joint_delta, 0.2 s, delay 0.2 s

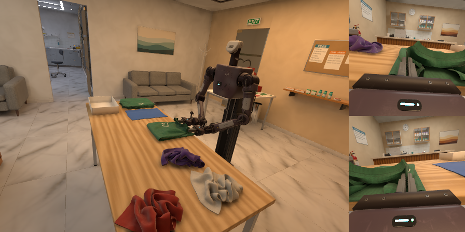R joints 6 18 -71 71 73 8 36, 493 -98 835, 99 0 14, 1 -100 0, 5. L joints 6 15 -70 70 73 8 34, 494 88 835, 99 0 14, 0 -100 0, 3. Torso joints 765. Base. Camera 1259 1058 1423, -50 -79 -36, -86 49 11

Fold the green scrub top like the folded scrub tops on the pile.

R482486536472495550511495 L482484535472492554509497 B500500500
